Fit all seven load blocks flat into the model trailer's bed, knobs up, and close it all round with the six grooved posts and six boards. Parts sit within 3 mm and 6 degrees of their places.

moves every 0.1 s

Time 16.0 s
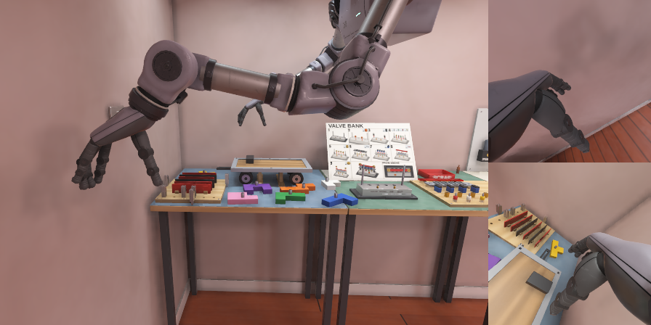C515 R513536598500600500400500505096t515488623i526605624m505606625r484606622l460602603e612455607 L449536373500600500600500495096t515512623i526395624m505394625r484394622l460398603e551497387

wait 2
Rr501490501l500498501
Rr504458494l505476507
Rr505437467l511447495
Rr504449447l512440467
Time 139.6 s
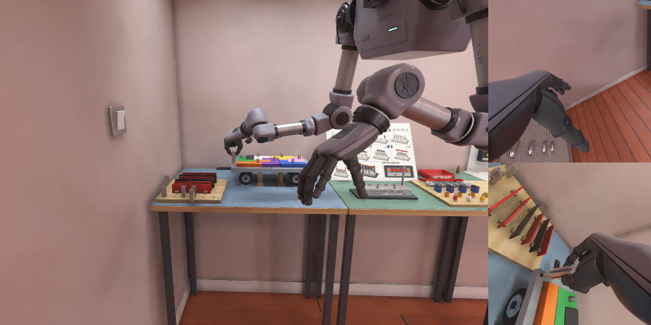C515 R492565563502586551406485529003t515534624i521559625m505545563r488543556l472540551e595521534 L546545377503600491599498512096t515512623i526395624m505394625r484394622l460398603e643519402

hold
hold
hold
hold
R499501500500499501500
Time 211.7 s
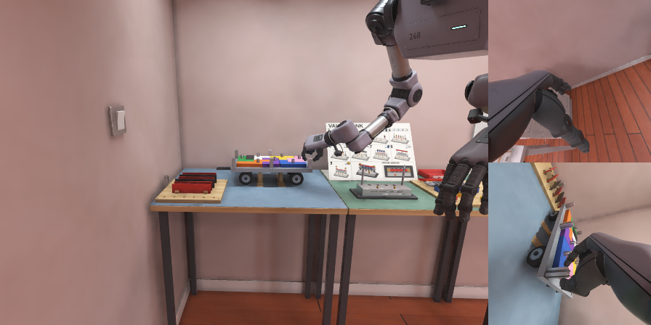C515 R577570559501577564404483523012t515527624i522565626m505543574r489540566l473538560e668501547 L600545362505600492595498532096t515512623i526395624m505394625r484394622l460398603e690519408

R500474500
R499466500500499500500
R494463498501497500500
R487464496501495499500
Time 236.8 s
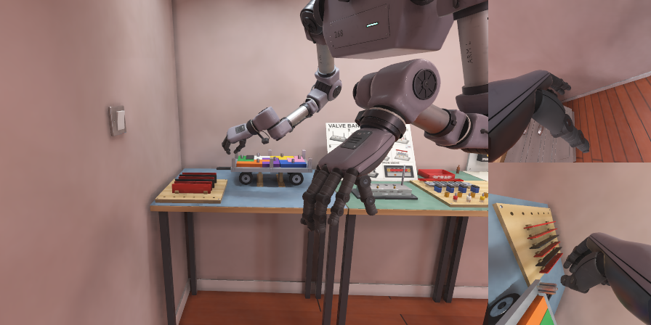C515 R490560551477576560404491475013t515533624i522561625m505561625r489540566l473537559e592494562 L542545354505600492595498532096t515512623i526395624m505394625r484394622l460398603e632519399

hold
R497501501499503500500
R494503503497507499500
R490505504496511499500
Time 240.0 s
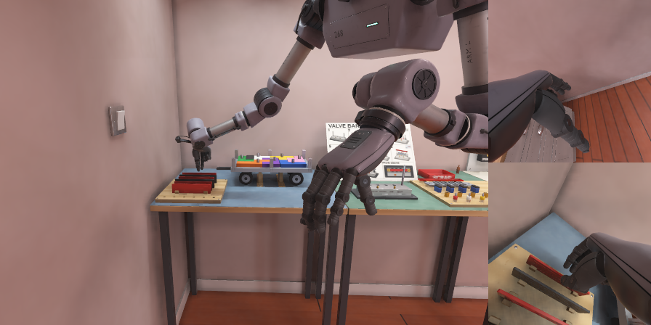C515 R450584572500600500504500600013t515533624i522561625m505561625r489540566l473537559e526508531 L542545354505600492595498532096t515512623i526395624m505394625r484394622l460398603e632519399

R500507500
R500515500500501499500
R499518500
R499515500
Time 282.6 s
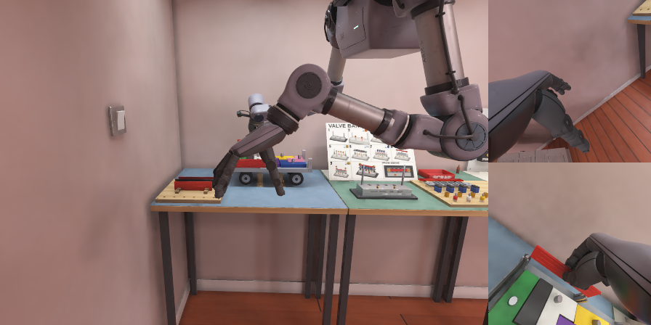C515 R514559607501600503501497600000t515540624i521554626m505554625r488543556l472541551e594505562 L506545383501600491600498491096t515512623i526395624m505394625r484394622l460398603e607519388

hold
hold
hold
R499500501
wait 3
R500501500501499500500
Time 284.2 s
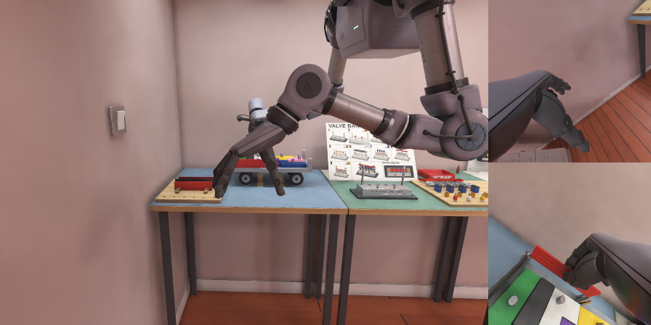C515 R514563607501600509500491600000t515540624i521554626m505554625r488543556l472541551e593508558 L506545383501600490600498491096t515512623i526395624m505394625r484394622l460398603e607519388

R500509500
R500512500
R500514500
R500515500
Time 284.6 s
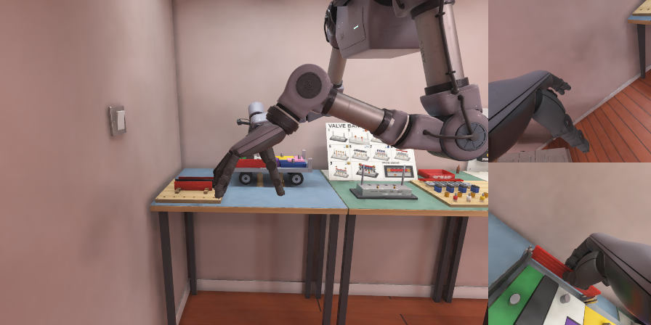C515 R514568607501600509500491600000t515540624i521554626m505554625r488543556l472541551e592510555 L506545383501600490600498491096t515512623i526395624m505394625r484394622l460398603e607519388

R500514500
R500511500
R500508500
hold
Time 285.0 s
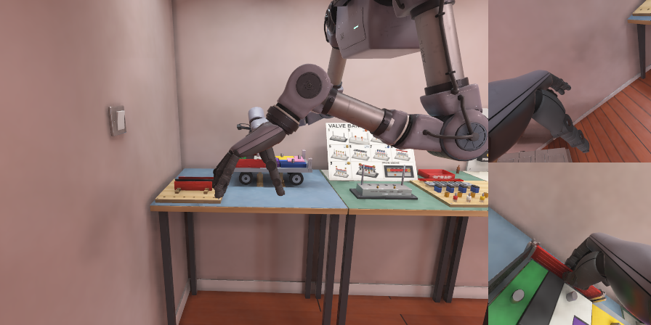C515 R514573607501600509500491600000t515540624i521554626m505554625r488543556l472541551e591512553 L506545383501600490600498491096t515512623i526395624m505394625r484394622l460398603e607519388

R500501500
hold
hold
Rt502509497i500494497m500496498
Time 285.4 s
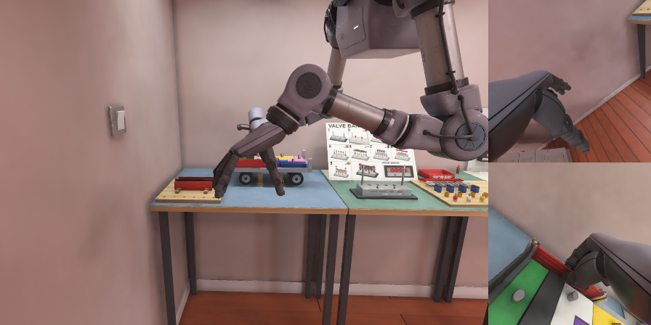C515 R514573607501600509500491600000t515540624i521554626m505554625r488543556l472541551e591512553 L506545383501600491600498491096t515512623i526395624m505394625r484394622l460398603e607519388

Rt501503499i500498499m500499499
Rt500499500i500501500m500501500
hold
Rt500499500
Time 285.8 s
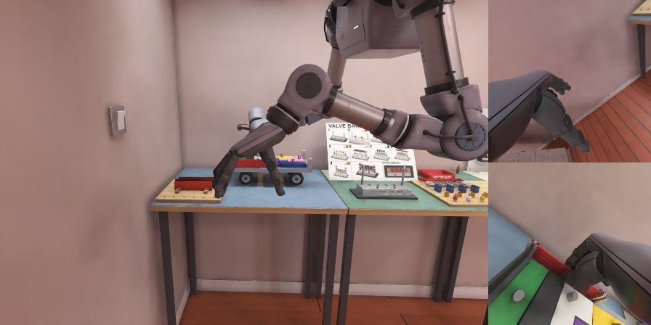C515 R514573607501600509500491600002t515539624i521556626m505556625r488543556l472541551e591512553 L506545383501600491600498491096t515512623i526395624m505394625r484394622l460398603e607519388

Rt500498500i500501500m500501500
Rt500496500i500503500m500503500
Rt500493500i501507499m500505499r500499503l500499502
Rt500492501i500505500m500504500r500499505l501498505
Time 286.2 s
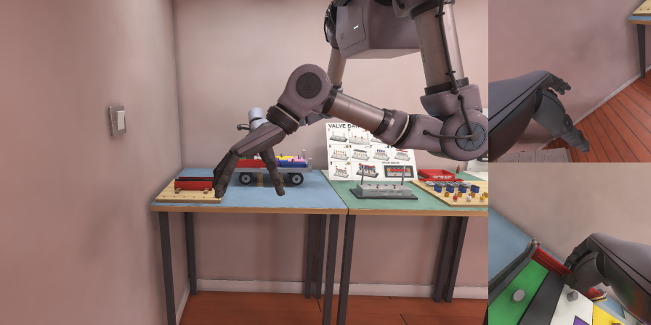C515 R514573607501600509500491600010t515535623i522560625m505559625r488542557l472540552e591512553 L506545383501600491600498491096t515512623i526395624m505394625r484394622l460398603e607519388

Rt500493501i500502500r500499505l501498506
Rt500494501r500499505l500498505
Rt500495501r500499505l500499503
Rr500499504l500500502
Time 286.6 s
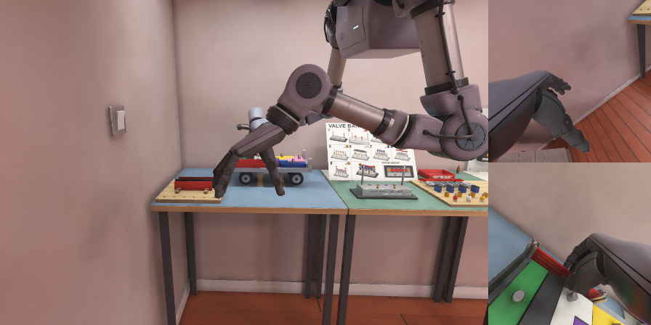C515 R514573607501600509500491600015t515531624i522561626m505561625r489541564l473538558e591512553 L506545383501600491600498491096t515512623i526395624m505394625r484394622l460398603e607519388

Rr500499503
Rl500500501
R500500499
R500496499
R500489500
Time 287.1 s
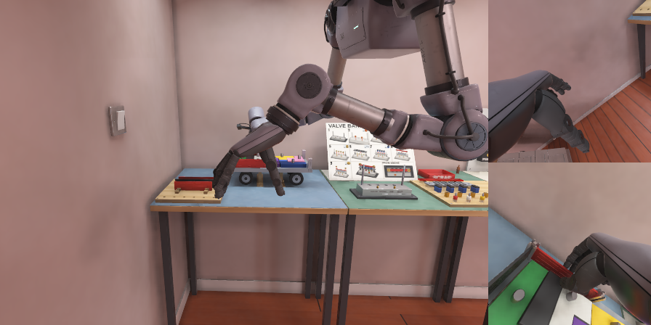C515 R514572607501600509500491600017t515528625i522561626m505561625r489540566l473538559e591512553 L506545383501600490600498491096t515512623i526395624m505394625r484394622l460398603e607519388

R500481501t500502500
R500477500t500504500
R500480500t500504500
R500486500
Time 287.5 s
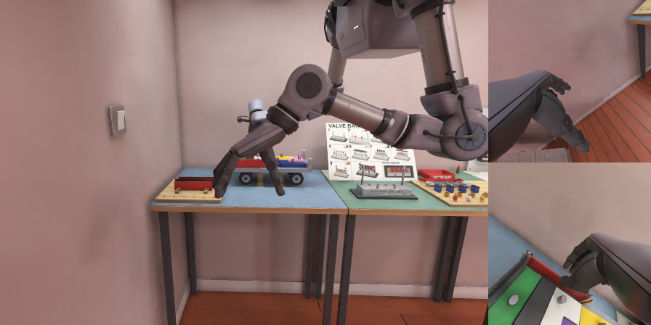C515 R514563607501600509500491600014t515532625i522561626m505561625r489540566l473538559e593509557 L506545383501600491600498491096t515512623i526395624m505394625r484394622l460398603e607519388

hold
hold
R500500500
hold
B500500501
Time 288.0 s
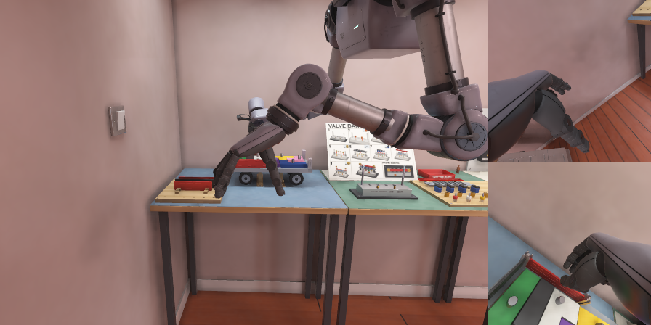C515 R514562607501600509500491600013t515532625i522561626m505561625r489540566l473538559e594508558 L506545383501600491600498491096t515512623i526395624m505394625r484394622l460398603e607519388

B500500509
B500500523
B500500540
B500500554
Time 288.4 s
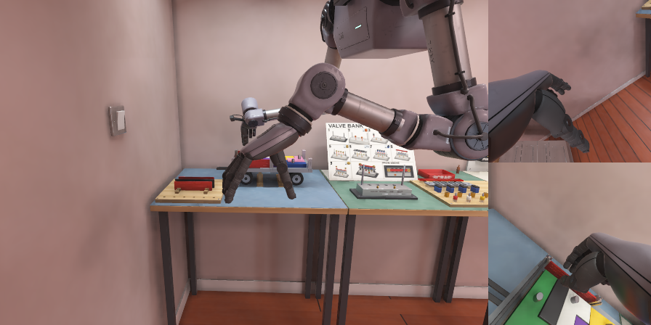C515 R501562600500600509491491599013t515532625i522561626m505561625r489540566l473538559e587508558 L512545376502600491600498500096t515512623i526395624m505394625r484394622l460398603e611519389

B500499564
B500499569
B500500569
B501500568
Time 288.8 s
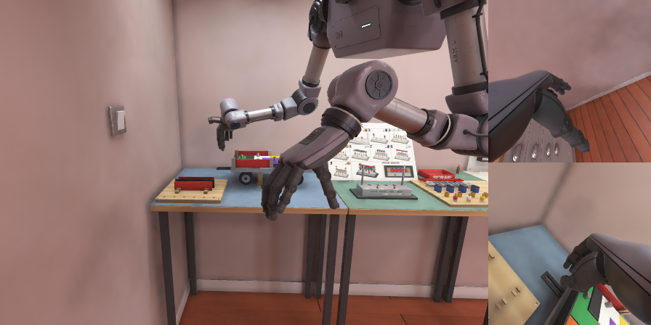C515 R474562578499600509471491595013t515532625i522561626m505561625r489540566l473538559e566508555 L530545361504600491598498520096t515512623i526395624m505394625r484394622l460398603e624519393

B501500559
B500500546
B500500533
B500500516
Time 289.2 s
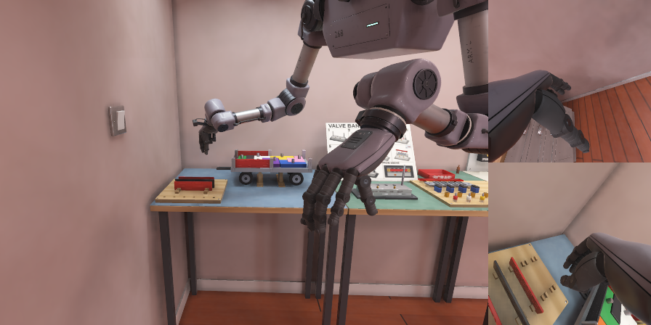C515 R459562562498600509460491591013t515532625i522561626m505561625r489540566l473538559e552508549 L542545353505600492595498532096t515512623i526395624m505394625r484394622l460398603e632519398

hold
hold
hold
hold
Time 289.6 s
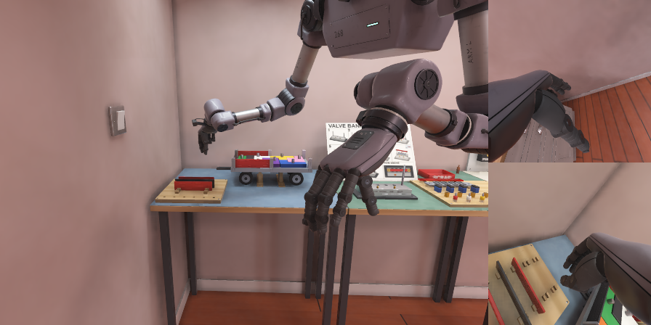C515 R459562562498600508459491591013t515532625i522561626m505561625r489540566l473538559e551508549 L542545353505600492595498532096t515512623i526395624m505394625r484394622l460398603e632519399

R498503499500502500500
R497508498499505500500
R494513496498508500500
R493517495498510499500
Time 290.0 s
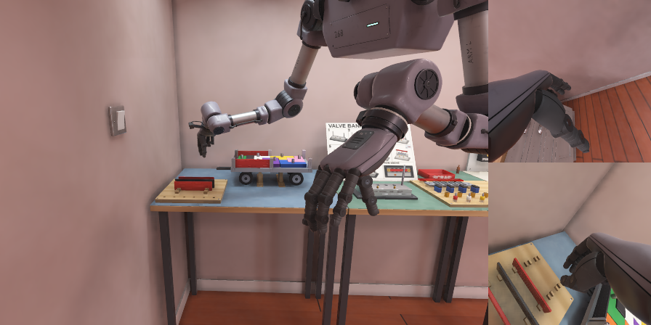C515 R457566561498600507467493594013t515532625i522561626m505561625r489540566l473538559e549510545 L542545353505600492595498532096t515512623i526395624m505394625r484394622l460398603e632519399

R490521493498513499500
R489524492498515500500
R489526491497516500500
R490525492497515500500
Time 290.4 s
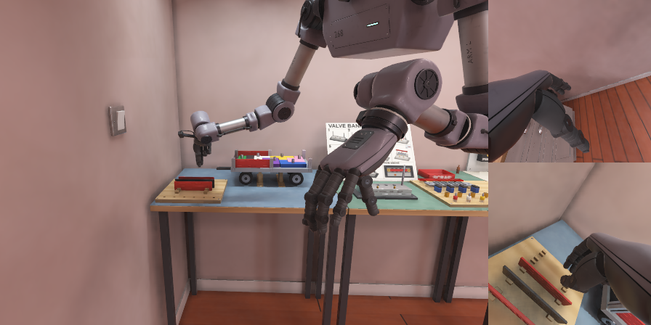C515 R453577557500600503489498599013t515532625i522561626m505561625r489540566l473538559e538513532 L542545353505600492595498532096t515512623i526395624m505394625r484394622l460398603e632519399

R490522493498513500500
R492518494499511501500
R494512496499508501500
R497508497499505500500
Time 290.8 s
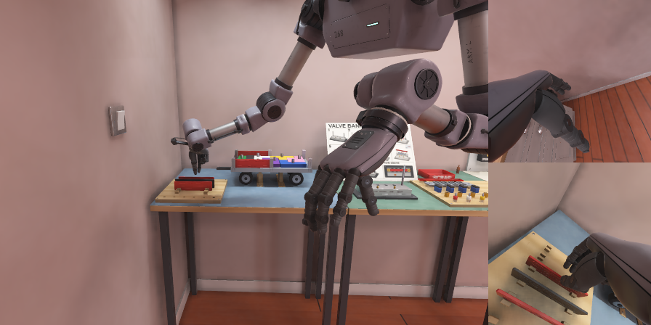C515 R449583555500600500503500600013t515532625i522561626m505561625r489540566l473538559e528512524 L542545353505600492595498532096t515512623i526395624m505394625r484394622l460398603e632519399

R498504499500503500500
hold
R500500500500500500500
hold
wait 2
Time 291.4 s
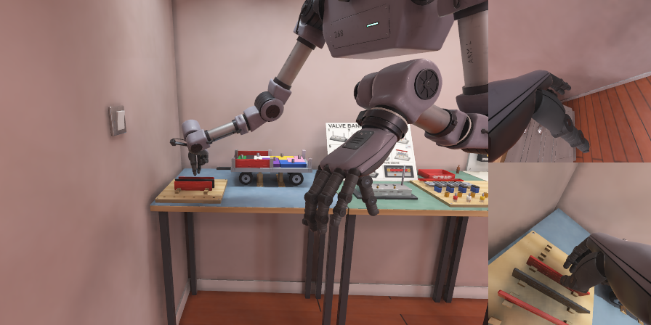C515 R449584555500600500505500600013t515532625i522561626m505561625r489540566l473538559e526512522 L542545353505600492595498532096t515512623i526395624m505394625r484394622l460398603e632519399

R501508500
R501515501
R500518500
R500515500
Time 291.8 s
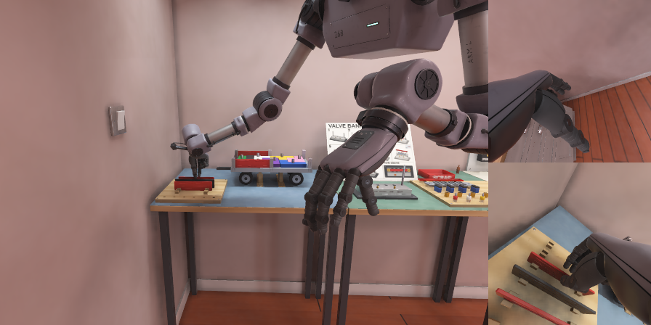C515 R449589555500600500505500600013t515532625i522561626m505561625r489540566l473538559e524511520 L542545353505600492595498532096t515512623i526395624m505394625r484394622l460398603e632519399

R500509499
hold
hold
R500500501t500502500i500498500m500498500
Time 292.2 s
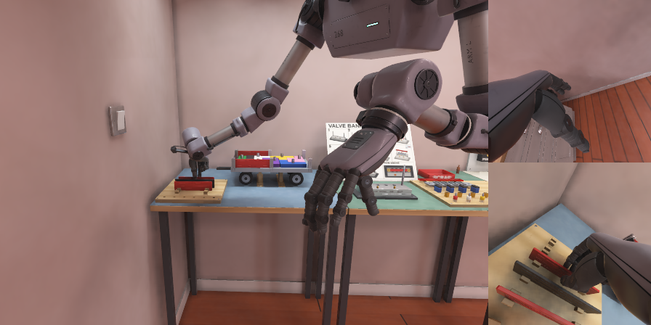C515 R449592555500600500505500600013t515532625i522561626m505561625r489540566l473538559e523511519 L542545353505600492595498532096t515512623i526395624m505394625r484394622l460398603e632519399

Rt500506500i499494500m500495500
Rm500495500
Rt500506500i499494500m500495500
Rt500506500i499494500m500495500
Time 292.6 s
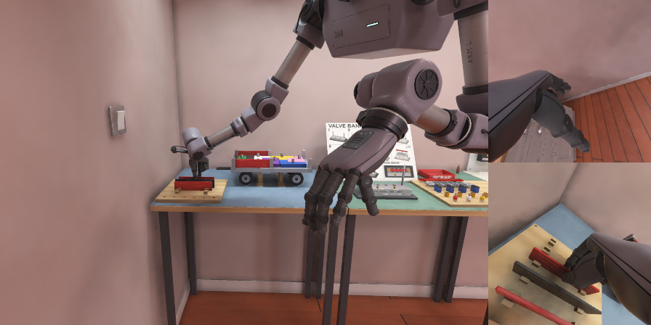C515 R449592555500600500505500600002t515538625i521555626m505555626r489540566l473538559e523511519 L542545353505600492595498532096t515512623i526395624m505394625r484394622l460398603e632519399

Rt500502499i500497499m500499499
Rt501506497i500497498m500498498r500500499l500500499
Rt501511495i500495497m500496497r500500497l500500497
Rt502515495i500494497m500495498
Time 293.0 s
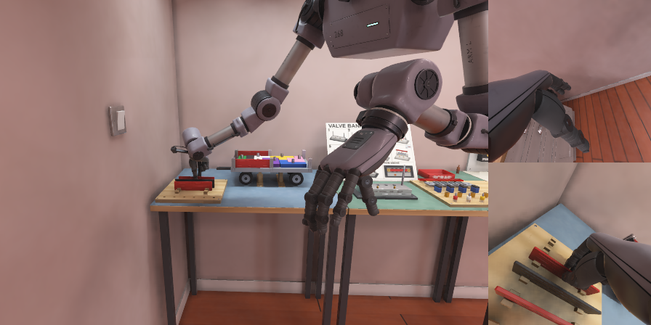C515 R450592555500600500505500600000t515539624i521554626m505554625r489540564l473538558e523511519 L542545353505600492595498532096t515512623i526395624m505394625r484394622l460398603e632519399

Rt502513496r500500497
Ri499493497m500495498r500500497l500500498
Rl500500498
Rr500500497l500500498
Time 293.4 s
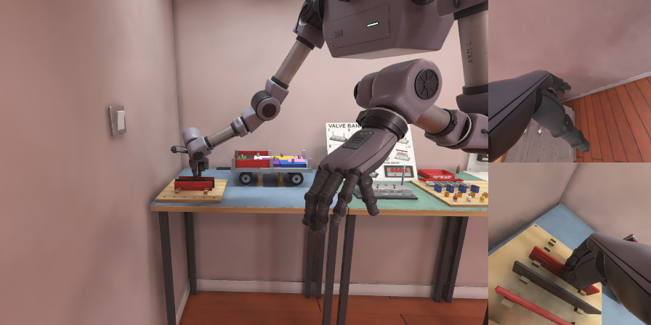C515 R450592555500600500505500600000t515540624i521554626m505554625r489540561l473538555e523511519 L542545353505600492595498532096t515512623i526395624m505394625r484394622l460398603e632519399

R500499500r500501497l500501498
R500494500
R500489500r500501497l500501498
R500485500
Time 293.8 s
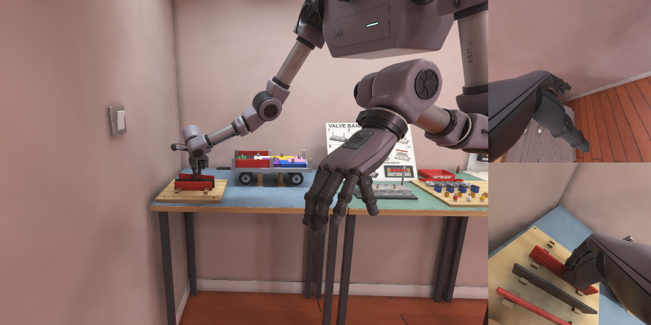C515 R450589555500600500505500600000t515540624i521554625m505554625r488541557l473539553e524511520 L542545353505600492595498532096t515512623i526395624m505394625r484394622l460398603e632519399

R500481500
R500475500r500501499l500501499
R500472500
R500475500
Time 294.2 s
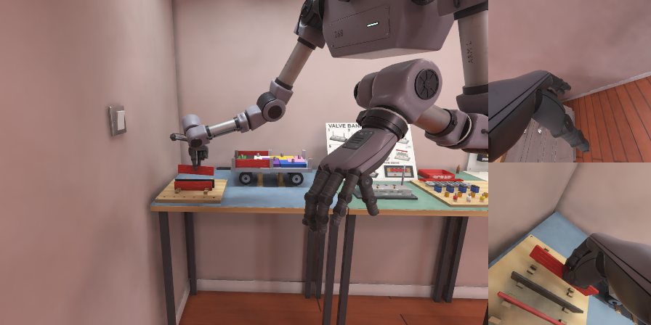C515 R449578555500600500505500600000t515540624i521554626m505554625r488542556l472540552e529512525 L542545353505600492595498532096t515512623i526395624m505394625r484394622l460398603e632519399

R500483501
R500492500
hold
hold
hold
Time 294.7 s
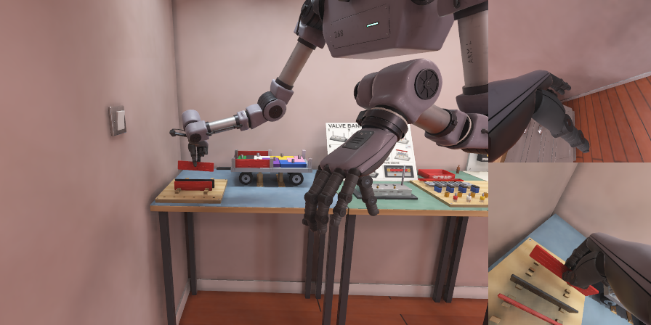C515 R449575555500600500505500600000t515540624i521554626m505554625r488542556l472540552e529512527 L542545353505600492595498532096t515512623i526395624m505394625r484394622l460398603e632519399

R501492500500499500500
R503484500500497500500
R509478501500493499500
R515476500501489499500
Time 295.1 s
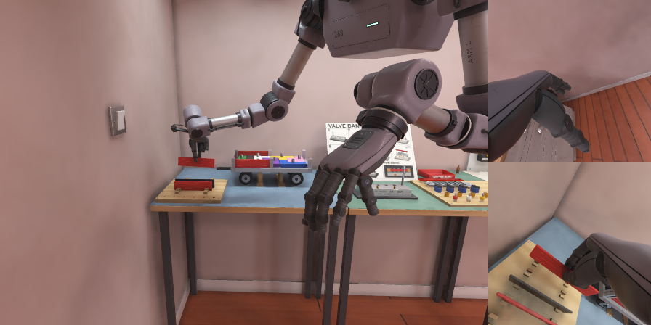C515 R451569555500600500500500600000t515540624i521554626m505554625r488542556l472540552e533512531 L542545353505600492595498532096t515512623i526395624m505394625r484394622l460398603e632519399

R521477499502485499500
R524482500502483498500
R525486500502482498500
R525489500502482499500
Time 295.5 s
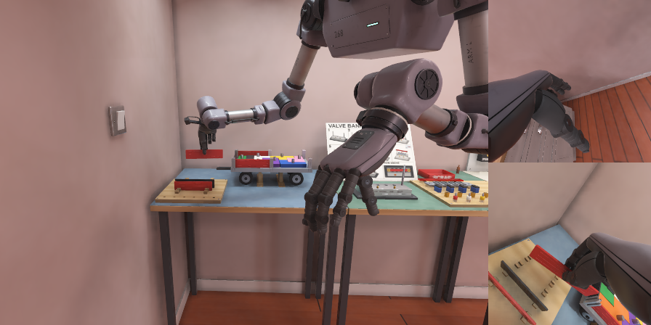C515 R461560555502600504476496597000t515540624i521554626m505554625r488542556l472540552e548511543 L542545353505600492595498532096t515512623i526395624m505394625r484394622l460398603e632519399

R524491500502482499500
R524491500502483499500
R522492499501484499500
R519493499501486499500
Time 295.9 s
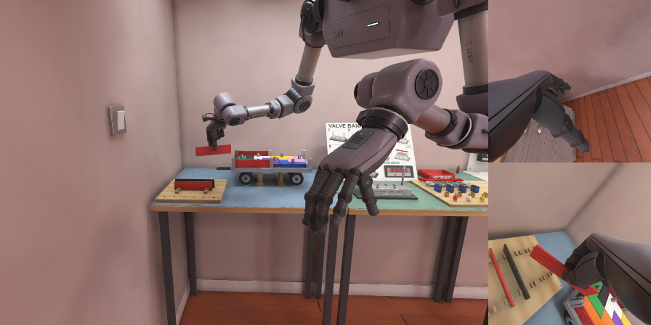C515 R471557555501600508452494588000t515540624i521554626m505554625r488542556l472540552e561505555 L542545353505600492595498532096t515512623i526395624m505394625r484394622l460398603e632519399

R514495499501490499500
R508497499501494500500
R504499500500497500500
hold
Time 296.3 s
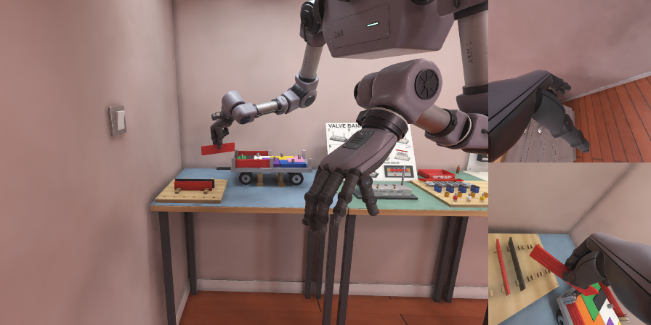C515 R475555554501600509443493582000t515540624i521554626m505554625r488542556l472540552e566501560 L542545353505600492595498532096t515512623i526395624m505394625r484394622l460398603e632519399

hold
hold
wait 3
R500499501
hold
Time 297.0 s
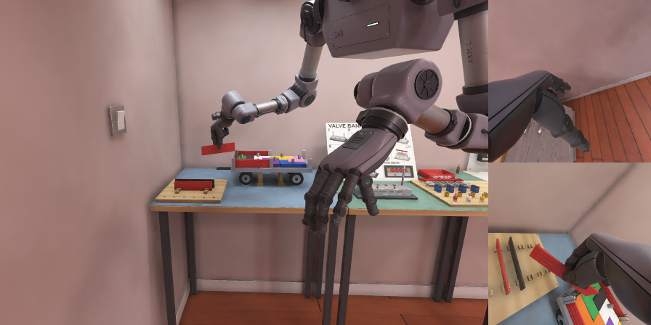C515 R475555554501600509443493582000t515540624i521554626m505554625r488542556l472540552e565500561 L542545353505600492595498532096t515512623i526395624m505394625r484394622l460398603e632519399

hold
hold
B500500499
B500500493
B500500482
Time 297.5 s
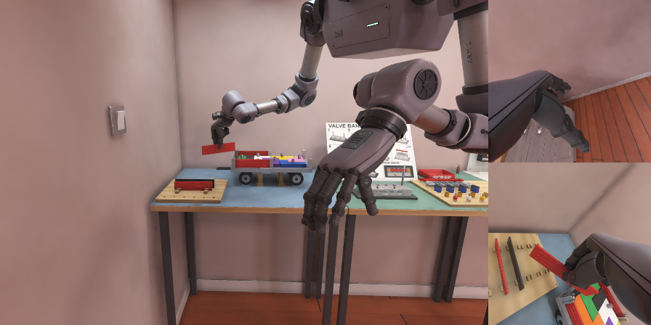C515 R476555555501600509444493582000t515540624i521554626m505554625r488542556l472540552e566500561 L542545354505600492595498532096t515512623i526395624m505394625r484394622l460398603e632519399

B500500468
B500500455
B500500445
B500500437
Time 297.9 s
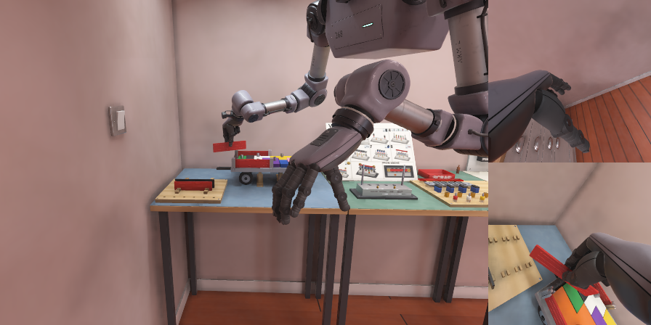C515 R490555569502600509454493589000t515540624i521554626m505554625r488542556l472540552e580500564 L529545361504600491598498520096t515512623i526395624m505394625r484394622l460398603e625519394

B500500430
B500500425
B500500425
B500500426
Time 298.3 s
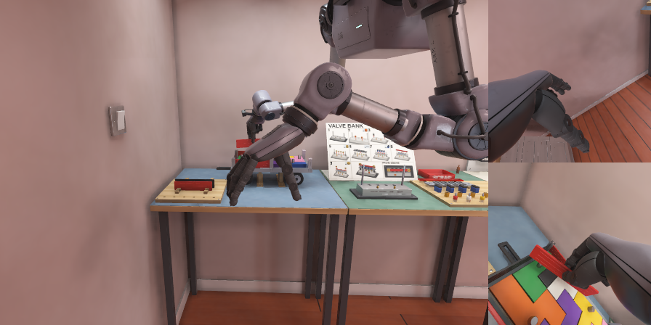C515 R517555590504600508475494597000t515540624i521554626m505554625r488542556l472540552e604500565 L511545377502600490600498498096t515512623i526395624m505394625r484394622l460398603e611519389

B500500429
B500500434
B500500443
B500500452
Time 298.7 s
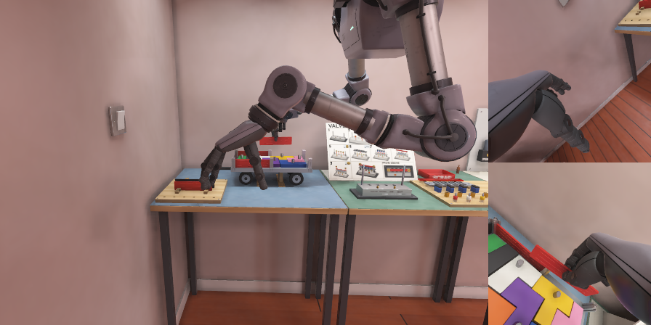C515 R545555602505600507494493600000t515540624i521554626m505554625r488542556l472540552e626500561 L497545395500600490598498478096t515512623i526395624m505394625r484394622l460398603e598519387

B500500463
Rt501511496i499491497r500501500l500501499 B500500476
B500500490
hold
